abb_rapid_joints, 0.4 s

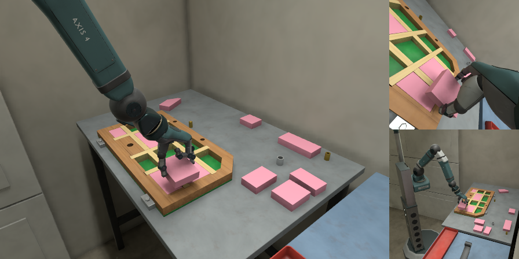R joints 56 37 122 -14 -7, 348 -414 101, -7 -2 -100, 63 -78 -3, 49, tips 15 3 124, 15 90 125, 6 44 67. Torso joints 745. Base. Camera -225 -505 524, 88 7 -48, 5 -100 -5
MoveAbsJ [56.3,36.5,121.9,-14.0,-6.9], vmax, fine, tool0;
g_MoveTo 49.4;
Set_thumb [14.8,2.7,124.0];
Set_index [14.9,90.2,125.2];
Set_middle [6.4,44.0,66.8];
Set_torso [745.4];
Set_base [0.0,0.0,0.0];

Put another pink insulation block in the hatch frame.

MoveAbsJ [45.1,41.5,109.5,-3.7,7.5], vmax, fine, tool0;
g_MoveTo 34.7;
Set_thumb [14.9,8.7,124.3];
Set_index [15.1,84.3,125.6];
Set_middle [6.4,44.0,66.7];
